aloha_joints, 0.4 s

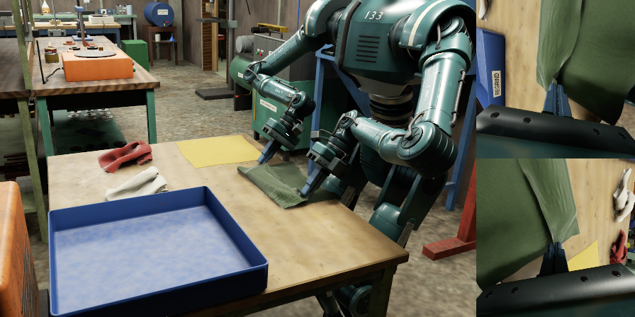R joints 38 44 -97 134 -4 -90 5, 314 -131 26, 62 0 -79, 79 0 62, 2. L joints 50 37 -109 134 1 -94 15, 304 110 29, 60 -1 -80, -80 0 -60, 2. Torso joints 434. Base. Camera 873 958 518, -37 -85 -37, -92 40 2
[0.872, 0.651, -1.900, 2.335, 0.018, -1.645, 0.262, 0.02, 0.670, 0.768, -1.688, 2.338, -0.074, -1.573, 0.084, 0.02, 0.434, 0.000, 0.000, 0.000]

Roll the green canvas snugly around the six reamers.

[0.872, 0.657, -1.896, 2.335, 0.025, -1.634, 0.262, 0.12, 0.669, 0.768, -1.689, 2.335, -0.075, -1.571, 0.085, 0.12, 0.434, 0.000, 0.000, 0.000]
